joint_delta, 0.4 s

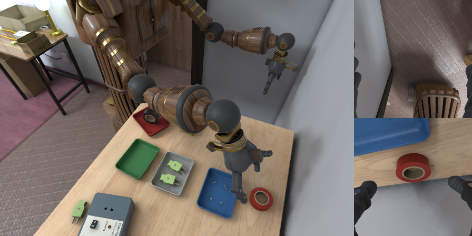R joints 59 20 54 17 -87 -101, 800 -434 871, 47 0 -88, 0 100 0, 87, tips 0 -54 145, 23 103 129, 0 50 146, -23 103 129. L joints 48 0 54 0 -102 90, 699 237 698, 0 0 -100, 0 -100 0, 126, tips 0 76 145, 23 -74 147, 0 -74 147, -23 -74 147. Torso joints 594. Camera 787 -750 1433, -38 54 -75, 84 54 -3

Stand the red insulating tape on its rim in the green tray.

R481493458511619489499t500499499i500503497m500500500r500503497 L499500503500499500500
